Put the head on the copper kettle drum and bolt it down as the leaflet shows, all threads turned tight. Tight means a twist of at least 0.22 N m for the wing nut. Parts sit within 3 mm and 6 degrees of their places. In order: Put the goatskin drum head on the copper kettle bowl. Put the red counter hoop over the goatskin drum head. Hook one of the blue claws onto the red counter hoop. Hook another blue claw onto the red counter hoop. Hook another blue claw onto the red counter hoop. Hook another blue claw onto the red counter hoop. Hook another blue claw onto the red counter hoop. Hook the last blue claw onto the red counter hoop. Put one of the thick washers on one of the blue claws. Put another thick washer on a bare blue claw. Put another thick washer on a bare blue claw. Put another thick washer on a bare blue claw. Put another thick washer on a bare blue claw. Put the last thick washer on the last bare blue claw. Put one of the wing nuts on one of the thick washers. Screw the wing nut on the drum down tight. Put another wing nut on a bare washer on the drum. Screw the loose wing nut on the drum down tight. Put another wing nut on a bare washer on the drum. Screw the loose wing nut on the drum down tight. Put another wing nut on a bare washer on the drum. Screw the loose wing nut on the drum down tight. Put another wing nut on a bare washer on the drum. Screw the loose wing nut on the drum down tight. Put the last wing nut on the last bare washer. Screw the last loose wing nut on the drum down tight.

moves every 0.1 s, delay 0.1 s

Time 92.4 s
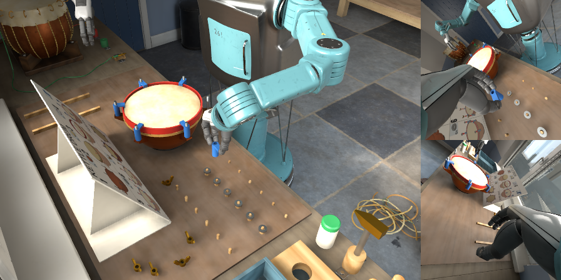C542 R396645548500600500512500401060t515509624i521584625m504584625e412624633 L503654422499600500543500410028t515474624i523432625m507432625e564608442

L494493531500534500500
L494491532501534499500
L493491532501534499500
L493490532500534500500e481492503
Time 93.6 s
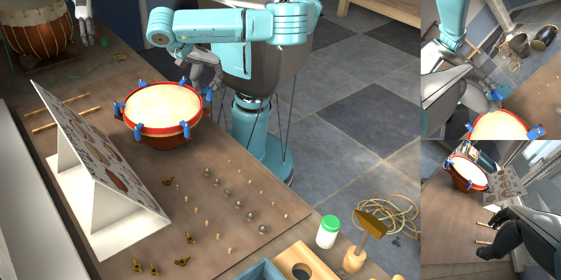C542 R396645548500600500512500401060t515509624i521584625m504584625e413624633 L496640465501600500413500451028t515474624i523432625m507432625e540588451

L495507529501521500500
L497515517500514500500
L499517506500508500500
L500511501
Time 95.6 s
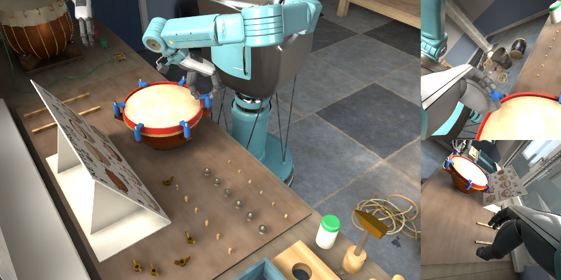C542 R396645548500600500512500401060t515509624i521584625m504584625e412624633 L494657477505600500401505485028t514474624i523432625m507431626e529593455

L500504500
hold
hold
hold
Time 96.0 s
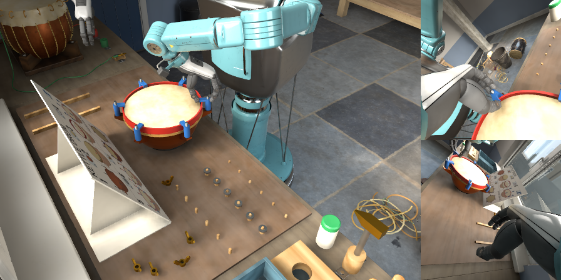C542 R396645548500600500512500401060t515509624i521584625m504584625e412624633 L494659477505600500401505485028t514474624i523432625m507431626e529594454

L500500500500498500500
L500500500499496500500t502493498m500505498
hold
L500500499500499500500
hold
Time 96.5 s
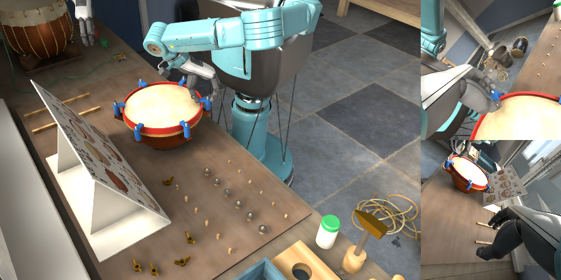C542 R396645548500600500512500401060t515509624i521584625m504584625e412624633 L494659477505600499402505481028t515474624i523432625m507432625e529594454

hold
hold
Lt500496500i500502500m500502500
Lt499500500i500501500m500501500
Lt500501500i500499500m500499500
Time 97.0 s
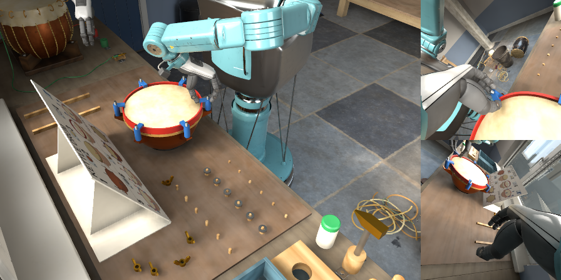C542 R396645548500600500512500401060t515509624i521584625m504584625e412624633 L494659477505600500402505481028t515475624i523432625m507432625e529594454

Lt500501500i500498500m500498500
Lt500502500i500497500m500497500
Lt500503500i500497500m500497500
Lt500506500i500495500m500494500
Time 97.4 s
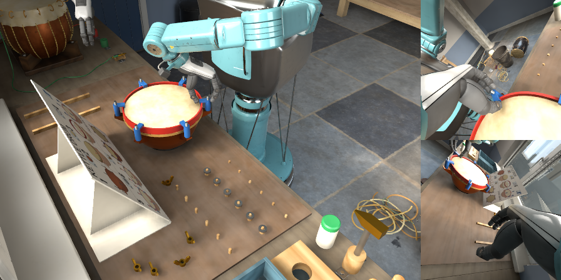C542 R396645548500600500512500401060t515509624i521584625m504584625e412624633 L494659477505600500402505481032t515476624i524430625m507430626e529594454

Li500495500
hold
hold
hold
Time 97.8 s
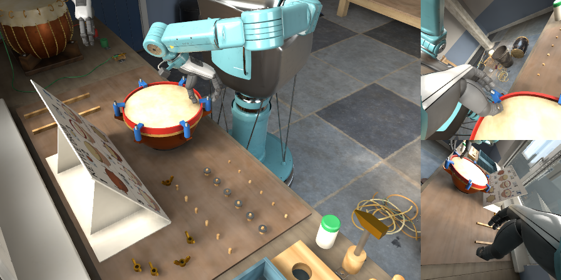C542 R396645548500600500512500401060t515509624i521584625m504584625e412624633 L494659477505600500402505481043t515482624i524424625m507424626e529594454

hold
L500494501
L500484501e502490502
L504476494500496500500e509485500
L512474481500489500500e521486494
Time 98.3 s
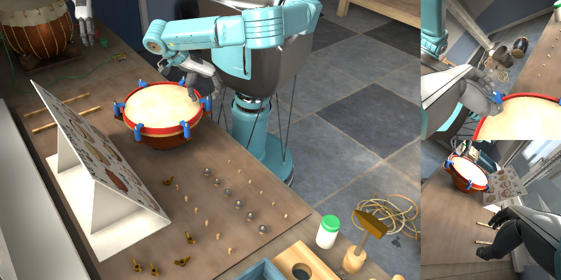C542 R396645548500600500512500401060t515509624i521584625m504584625e412624633 L494656477505600500402505481044t515482624i524424625m507424626e529593455

L515486469500481500500
L511506461499474501500
L505523460499469501500
L501530463499468501500e513519490
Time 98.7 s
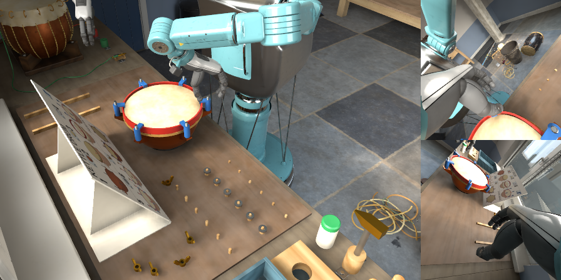C542 R396645548500600500512500401060t515509624i521584625m504584625e412624633 L498651466504600501410504457044t515482624i524424625m507424626e539591450

L499531466499468501500e509519492
L497530467498468501500e508518494
L497531466499469501500e506520495
L497530465499470502500
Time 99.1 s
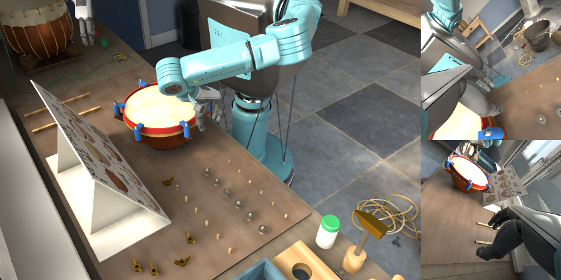C542 R396645548500600500512500401060t515509624i521584625m504584625e412624633 L498664451503600501439503421044t515482624i524424625m507424626e544599446

L497529467499474502500
L497527471499479501500
L497524479499485501500
L498521488499491501500
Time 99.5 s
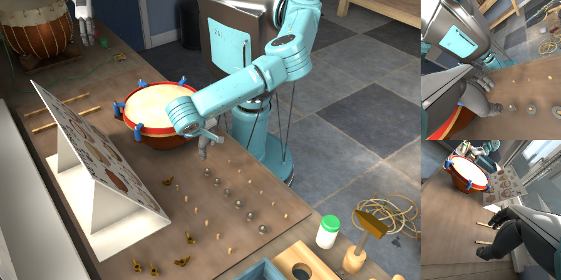C542 R396645548500600500512500401060t515509624i521584625m504584625e412624633 L496676437501600502474502403044t515482624i524424625m507424626e544609445

L499514495499496501500
L500506499
L500501500
hold
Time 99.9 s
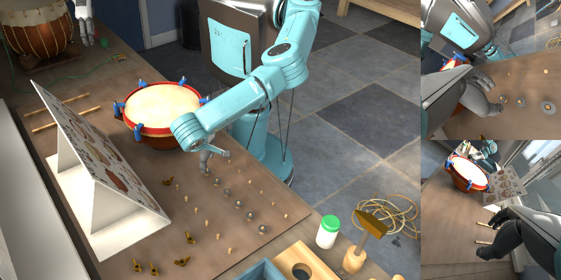C542 R396645548500600500512500401060t515509624i521584625m504584625e412624633 L495682434500600501482501402044t515482624i524424625m507424626e543613445

hold
L500508500t500494500i500505500m500506500
L501515500
L502517500i500505500m500506500
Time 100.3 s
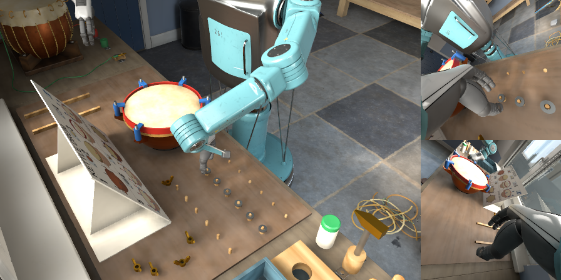C542 R396645548500600500512500401060t515509624i521584625m504584625e412624633 L496684434500600501482500402039t515480624i524426625m507426626e543614445

L501514500t501500500i500501500m500501500e497505501
L500510500t501496499i500502500m500503499e496503501
L500507500t500499500i500502500m500502500e497502501
Li500501500m500502500
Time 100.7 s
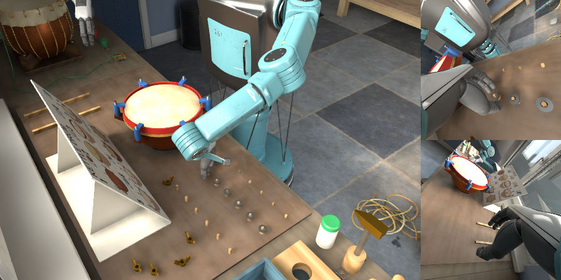C542 R396645548500600500512500401060t515509624i521584625m504584625e412624633 L496690434500600501482500402031t516476624i524429625m507431625e542617446

Lt500495499i500503499m500503499
L500501500t500499500i500501500m500501500
Lt500496499i500502499m500502499
L500500500t500502501i500500501m500498501
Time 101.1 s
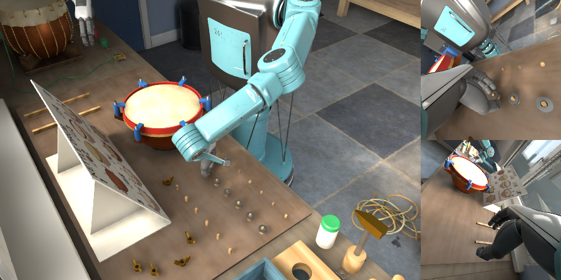C542 R396645548500600500512500401060t515509624i521584625m504584625e412624633 L496690434500600501482500402026t515473624i524432625m507433625e541617446

Lt500497500i500504500m500504500
Lt500492501i500509501
Lt500496500i500505500m500505500
Lt500496500i500505500m500505500
Lt500501500i500501499m500505500
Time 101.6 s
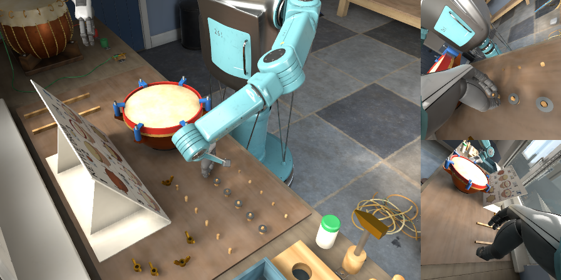C542 R396645548500600500512500401060t515509624i521584625m504584625e412624633 L496690434500600501482500402017t515469625i524438626m507437625e541617446

Lt500496499i500503499m500500499
Lt500493498i500503499m500500499
hold
L500494500500498500500
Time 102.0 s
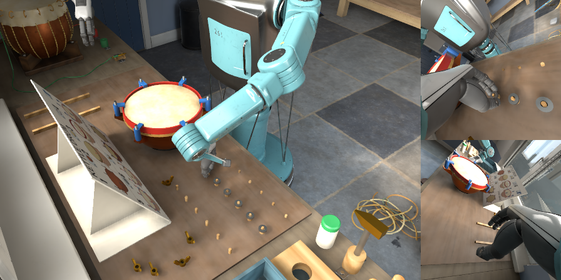C542 R396645548500600500512500401060t515509624i521584625m504584625e412624633 L496690434500600501482500402015t515468624i524439625m507438625e541617446

L501484499500496500500t501495499i499504499m499502499
L502475498500489500500t501496499i499503499
L504470497500479500500t501497499
L505469496500471500500
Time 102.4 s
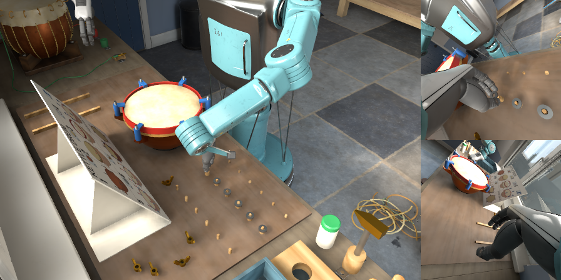C542 R396645548500600500512500401060t515509624i521584625m504584625e412624633 L496683433500600500494500400015t515468624i524439625m506438625e545614445

L504471497501468500500
L502473498501468500500i500502500
L502475499500468500500
L501476500500467500500
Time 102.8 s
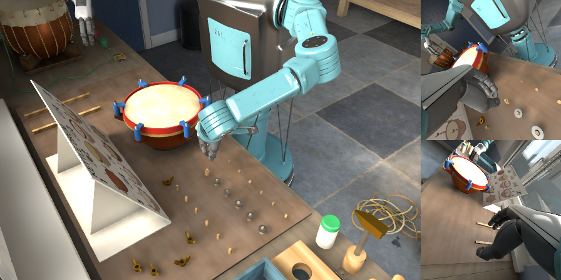C542 R396645548500600500512500401060t515509624i521584625m504584625e412624633 L498671432500600500539500408015t515468624i524439625m506438625e561607442

L501477502500467500500
L499479504501467500500
L496480506501467501500t501495499i499503499e531487507
L493482508500468500500i499504499e526484508
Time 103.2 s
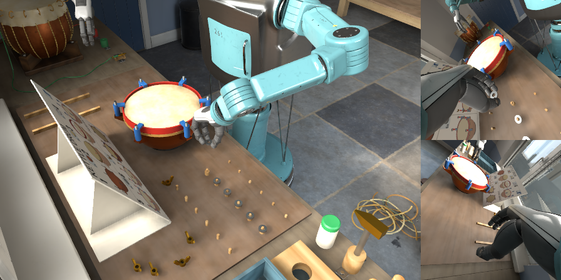C542 R396645548500600500512500401060t515509624i521584625m504584625e412624633 L498661433500600500577500436015t515468624i524439626m506438625e576603443

L491483510500468500500
L489485511501467500500e516491506
L488486512501467500500e511495504
L487486512500467500500e503492503
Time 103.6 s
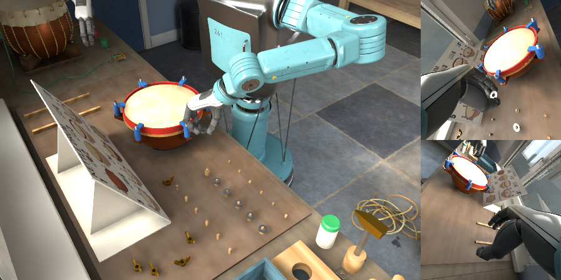C542 R396645548500600500512500401060t515509624i521584625m504584625e412624633 L494655438500600500598500479015t515468624i524439626m506438625e585597446

L485485511500467501500
L484485512500467501500e489486501
L483485512501467500500
L482493512501468500500
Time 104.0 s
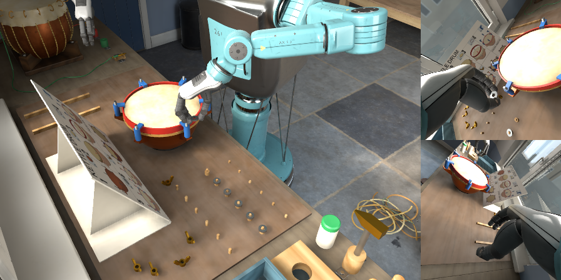C542 R396645548500600500512500401060t515509624i521584625m504584625e412624633 L488648443500600499597500526015t515468624i524439626m506438625e584592447

L483505511500470500500
L488515508500475500500
L495518504500484501500
L499514501500492501500
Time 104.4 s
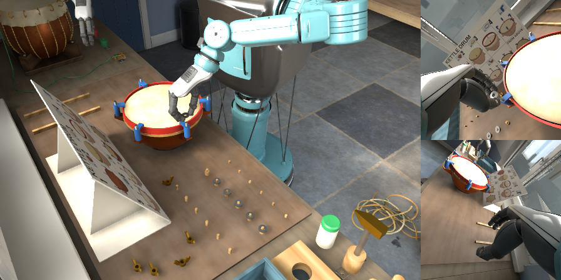C542 R396645548500600500512500401060t515509624i521584625m504584625e412624633 L482651447500600499580500560015t515468624i524439626m506438625e573587447

Lm501501500
L500502500500499500500t500496499i499503499
hold
hold
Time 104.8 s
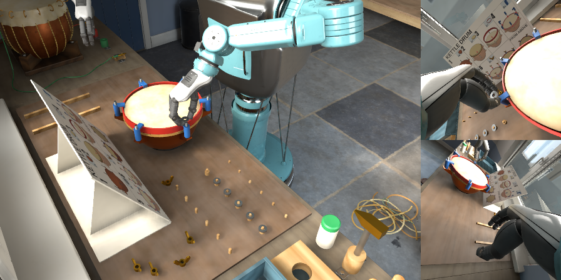C542 R396645548500600500512500401060t515509624i521584625m504584625e412624633 L482654447499600499577501564015t515468624i524439626m507438625e570588446

L502502501500500502500
L503504501500500503500
L503505501
L501504500
